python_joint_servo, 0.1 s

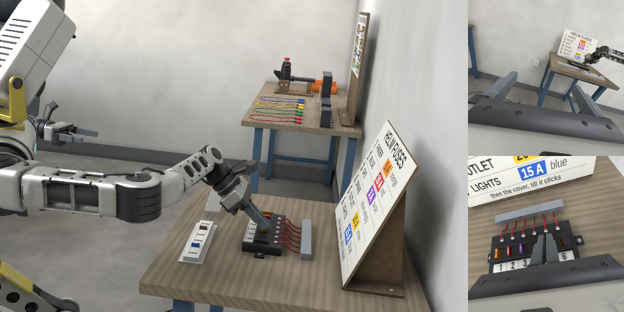R joints 92 33 -92 85 -134 82 83, 637 -226 54, 64 -33 -69, -46 -89 0, 4. L joints -28 17 79 128 118 -81 136, 253 411 104, 89 -45 -7, -44 -89 8, 110. Torso joints 220. Base. Camera 173 -1259 572, 33 90 -30, 95 -32 7
right.servo_j([1.599, 0.584, -1.599, 1.483, -2.346, 1.425, 1.444])
right.gripper.move(0.004)
left.servo_j([-0.487, 0.289, 1.375, 2.239, 2.064, -1.406, 2.382])
left.gripper.move(0.110)
torso.move(0.220)
base.move(0.000, 0.000, 0.000)

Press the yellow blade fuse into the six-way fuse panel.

right.servo_j([1.581, 0.585, -1.605, 1.482, -2.355, 1.412, 1.453])
right.gripper.move(0.000)
left.servo_j([-0.486, 0.291, 1.372, 2.240, 2.061, -1.405, 2.384])
